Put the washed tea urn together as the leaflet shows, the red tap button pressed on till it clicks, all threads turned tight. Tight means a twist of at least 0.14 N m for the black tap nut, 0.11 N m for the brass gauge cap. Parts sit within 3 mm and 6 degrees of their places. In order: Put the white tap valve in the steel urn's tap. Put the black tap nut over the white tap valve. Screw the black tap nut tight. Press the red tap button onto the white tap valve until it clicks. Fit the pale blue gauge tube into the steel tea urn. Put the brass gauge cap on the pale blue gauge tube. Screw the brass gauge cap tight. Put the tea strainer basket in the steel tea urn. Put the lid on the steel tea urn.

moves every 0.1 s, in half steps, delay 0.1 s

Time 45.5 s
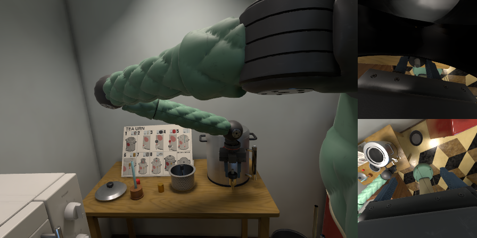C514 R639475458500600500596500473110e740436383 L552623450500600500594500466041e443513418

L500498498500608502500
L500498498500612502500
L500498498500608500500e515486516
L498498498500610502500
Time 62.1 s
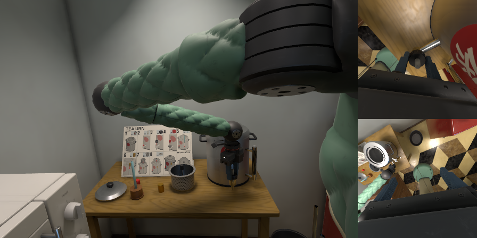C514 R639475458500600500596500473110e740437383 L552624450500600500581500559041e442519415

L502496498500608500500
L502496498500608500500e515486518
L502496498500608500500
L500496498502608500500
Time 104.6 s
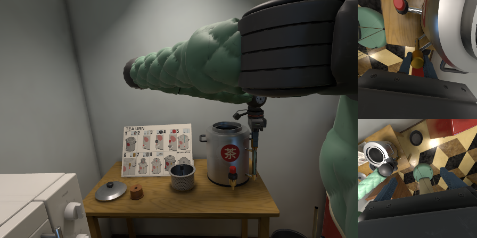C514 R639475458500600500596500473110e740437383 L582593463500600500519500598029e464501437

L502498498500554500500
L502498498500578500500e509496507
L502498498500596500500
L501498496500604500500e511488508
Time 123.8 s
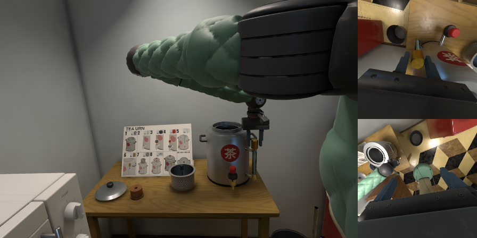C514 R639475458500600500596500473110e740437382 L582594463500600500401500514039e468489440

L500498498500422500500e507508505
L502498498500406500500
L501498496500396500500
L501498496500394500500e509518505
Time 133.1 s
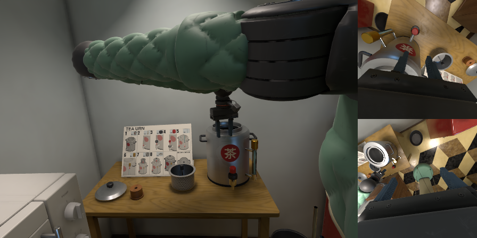C514 R639475458500600500596500473110e740437382 L543578459500600500402501481044e434488410

L400536518500470500500
L403540525500470500500
L402544532500468502500e480512465
L409550537500468502500
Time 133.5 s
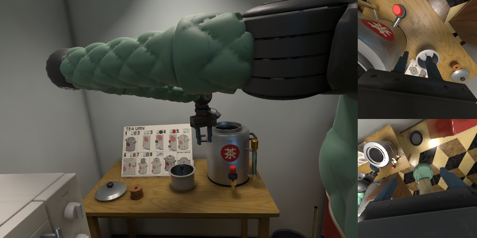C514 R639475458500600500596500473110e740437382 L521587464500600500409500459044e423494394

L417554539500470500500
L423562540500470500500
L427570540500470502500
L446570533502476502500
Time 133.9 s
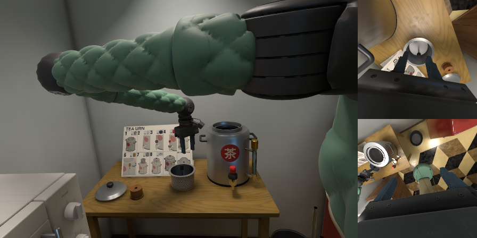C514 R639475458500600500596500473110e740437382 L503600472500600499420500439044e420496389

L461568524502482500500e520508535
L480550513502490500500e520500535
L493532505e519506529
L500514500e514504524
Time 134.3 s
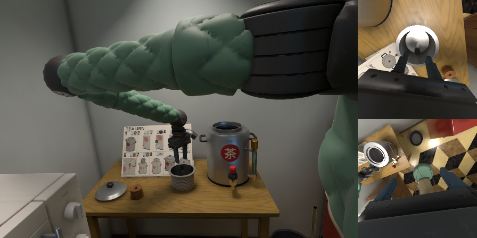C514 R639475458500600500596500473110e740437382 L496613477500600500428500431044e422498392

Le511502519
L502494498
hold
L502498498
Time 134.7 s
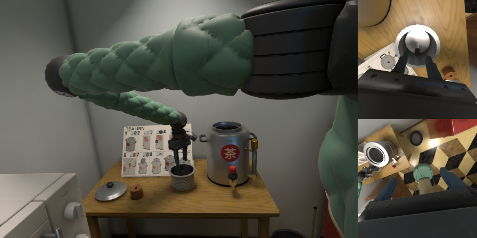C514 R639475458500600500596500473110e740437382 L496615477500600500428500431044e423498393

L502506498
L502516498e513512520
L501528496e513520520
L501534496
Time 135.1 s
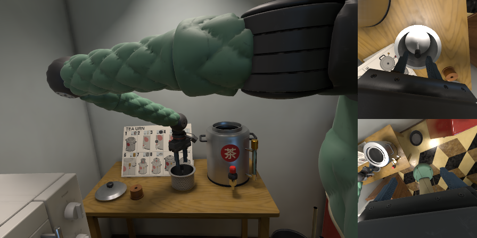C514 R639475458500600500596500473110e740437382 L496618477500600500428500431044e423499394

L501528496
L502516498
L502506498
hold
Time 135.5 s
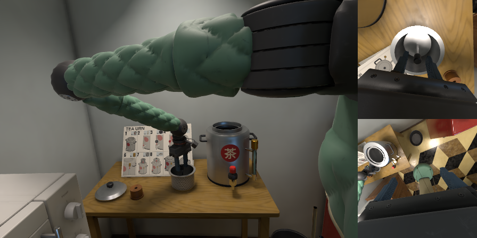C514 R639475458500600500596500473110e740437382 L496624477500600500428500431044e424501395

hold
L501496496500498500460
L502496498500498500460
L502496498500500500460
L502496498500500500460
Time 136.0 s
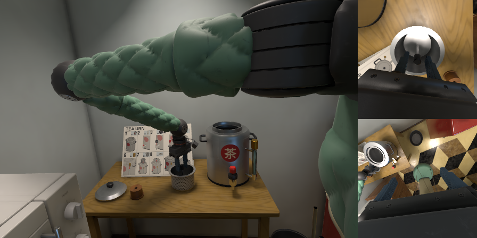C514 R639475458500600500596500473110e740437382 L496624477500600500428500430030e424501396

hold
hold
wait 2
L501482496
L501464492
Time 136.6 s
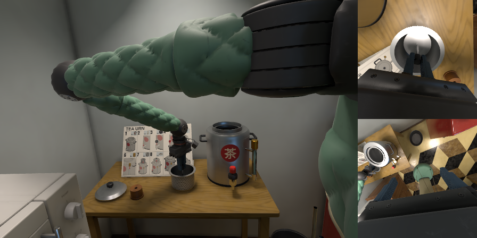C514 R639475458500600500596500473110e740437382 L496624477500600500428500430016e424501396

L505436483
L510414474
L513398470
L517394469
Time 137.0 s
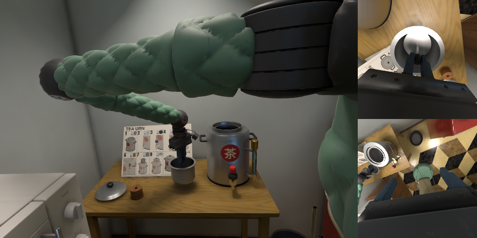C514 R639475458500600500596500473110e740437382 L497610474500600500428500430016e421500389

L522390472
L525394478
L527394480
L532394483
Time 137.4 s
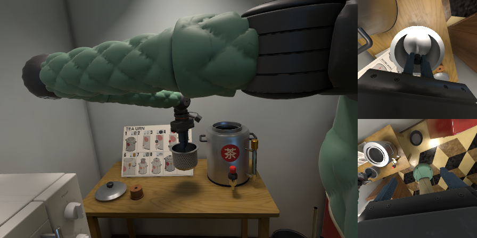C514 R639475458500600500596500473110e740437382 L501588468500600500428500430016e417498381

Re490506514 L536396486e507480517
L543398491
L552396498
L557402503
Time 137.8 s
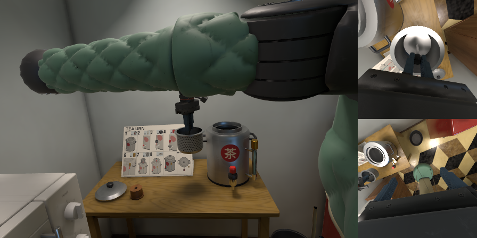C514 R639475458500600500596500473110e740437382 L509566467500600500428500430016e416495381

L565410512
L572418519
L580428530
L583440538e561456590
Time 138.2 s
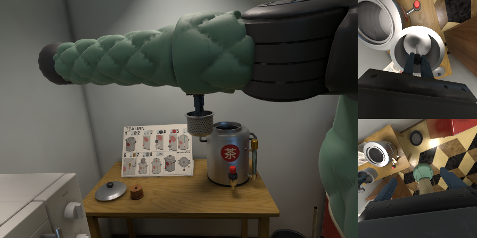C514 R639475458500600500596500473110e740437383 L523548470500600500428500430016e422490391

L586454545
L589466551
L590484555
L586500555
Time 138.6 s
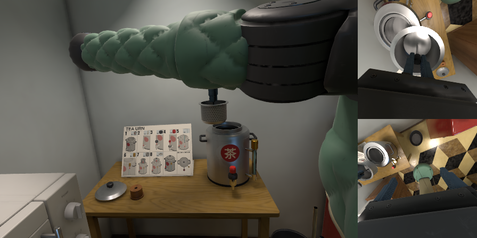C514 R639475458500600500596500473110e740437382 L541540481500600500428500430016e434481408

L573514551
L561522543e567494564
L539524526
L518518511
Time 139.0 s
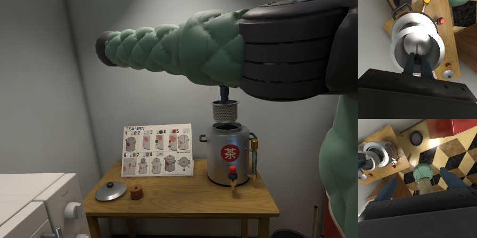C514 R639475458500600499596500473110e740437383 L556544492500600500428500430016e448479423

L504510499
hold
L502496498
hold
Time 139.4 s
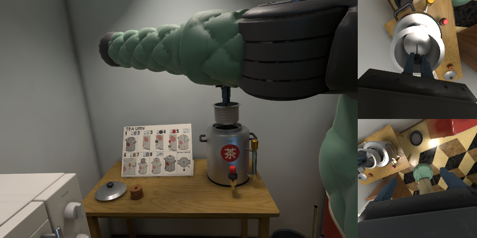C514 R639475458500600500596500473110e740437382 L557547493500600500428500430016e450479425

hold
hold
L499510496
L499526496
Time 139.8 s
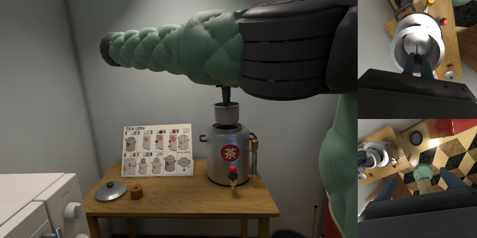C514 R640475458500600500596500473110e740437382 L558547493500600500428500430016e450479426

L499546496
L502558498e517522518
L502566498e517524518
L502566498e517526518
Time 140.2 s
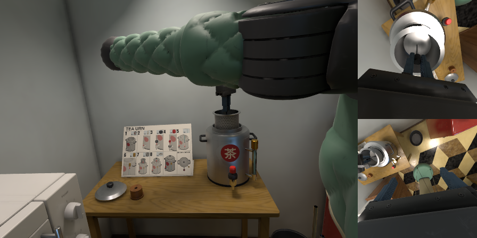C514 R639475458500600500596500473110e740437383 L557559493500600500428500430016e451483426

L501564496e521526519
L501556496
L501540496
L502522498
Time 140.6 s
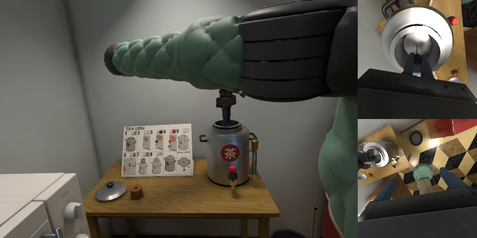C514 R639475458500600500596500473110e740437382 L557572493500600500428500430016e452487428

L501518496
L501516496
L502512498
L502510498
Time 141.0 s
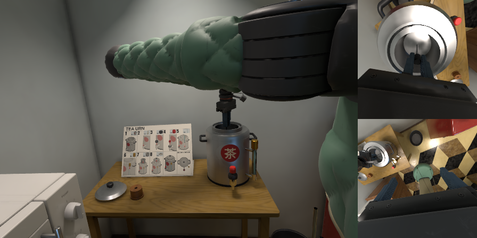C514 R639475458500600500596500473110e740437382 L557577493500600500428500430016e452489428

L502506498
hold
hold
L502496498
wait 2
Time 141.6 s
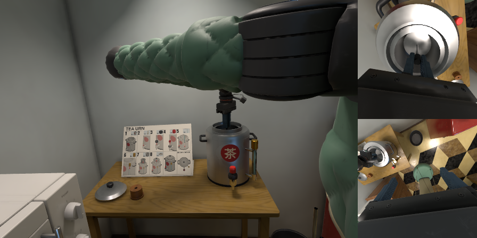C514 R639475458500600500596500473110e740437382 L557578493500600500428500430016e453490429

hold
L501496496500500500526
hold
hold
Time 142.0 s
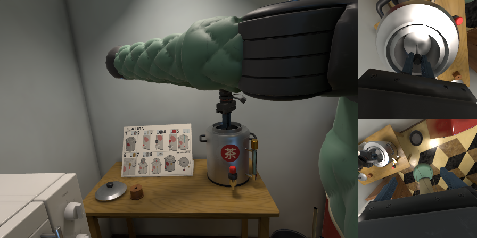C514 R639475458500600500596500473110e740437382 L557578493500600500428500430031e453490429

hold
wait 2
Re494500515 L502482498500500500515e512490510
L501466496
L497450496
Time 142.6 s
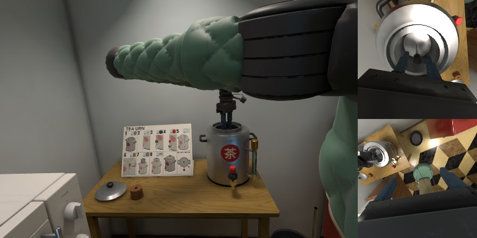C514 R639475458500600499596500473110e740437383 L557577493500600500428500430042e452489429

L487446494
L458448492500498502500
L429462489500494500500
L409482486500490500500e450500451
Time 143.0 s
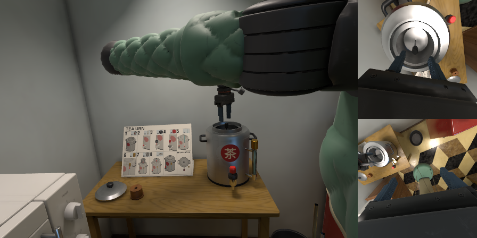C514 R640475458500600500596500473110e740436383 L553567493500600500429500430057e448486425

L395496486500486500500
L395508486500484500500
L394516484500484500500
L394520484500484502500
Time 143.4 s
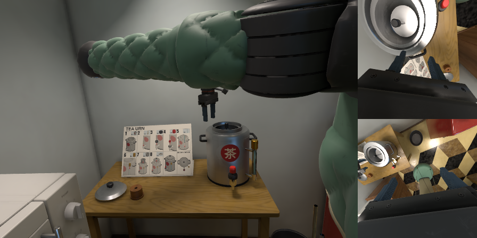C514 R639475458500600500596500473110e740436383 L532566490500600500436500424057e435488411

L399520485500484502500e464512449
L399524485500482500500
L397526486500482500500
L397530486500484502500
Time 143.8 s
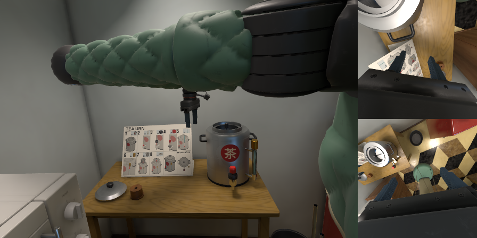C514 R639475458500600500596500473110e741436383 L509572487500600500446500416057e424491396

L397530486500484502500
L398532483500484500500
L399534485500484500500
L401536485500484500500
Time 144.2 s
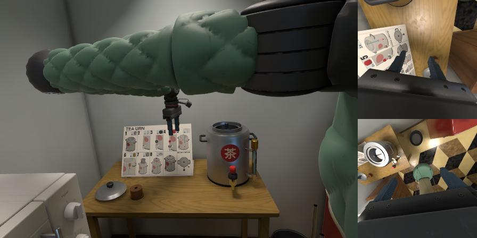C514 R639475458500600500596500473110e741437383 L487579485500600500456500410057e417495382

L399536485500482502500
L401538485500482502500
L403538487500484500500
L401540485500484500500
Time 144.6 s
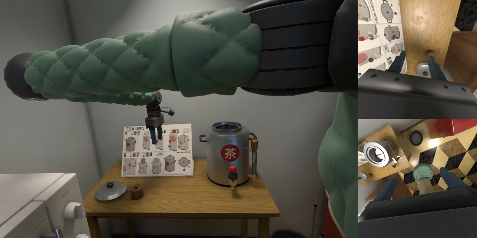C514 R639475458500600500596500473110e741437382 L465587482500600500468500405057e413497371

L407540486502484502500
L407542486500484502500
L403546485500484500500
L405548487500484500500
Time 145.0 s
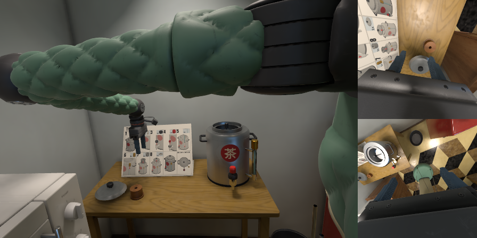C514 R639475458500600500596500473110e741437383 L444597479500600500479500402057e410498364

L405550487500484502500
L407552486500482502500
L411554486502484500500
L415558487502484500500
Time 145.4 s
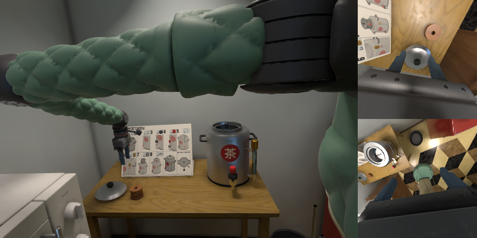C514 R639475458500600500596500473110e741437383 L424609477500600499492499400057e410498363

L417564489500484502500
L434564490500490502500
L452558493502494502500
L471544494
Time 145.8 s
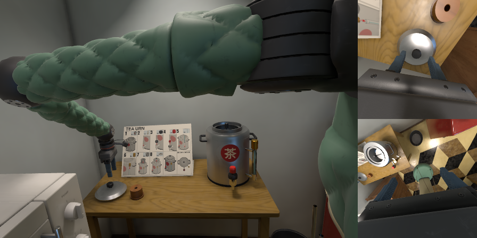C514 R639475458500600500596500473110e741437382 L407623475500600500502500400057e411500367

L489528496500498500500
L499512496
hold
hold
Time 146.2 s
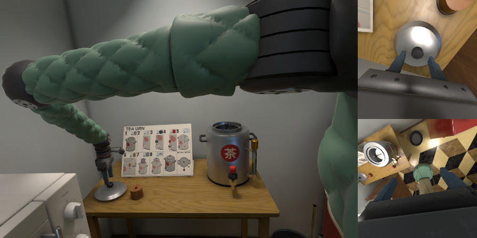C514 R639475458500600500596500473110e741437382 L402631474500600500504500400057e413501371

hold
hold
hold
L502502498
L502512498
